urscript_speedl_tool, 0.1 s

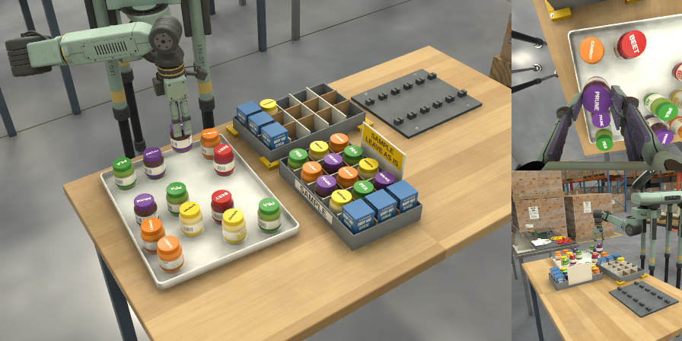R -230 873 1274, 0 100 0, 35 0 -94, 46. Base. Camera 1009, -3 63 78, 100 4 0

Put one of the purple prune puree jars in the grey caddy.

speedl(in_tool([0.152, -0.038, -0.125, 0.00, 0.00, 0.00]), a=5)
rq_move(174)
set_base([0.000, 0.000, 0.00])
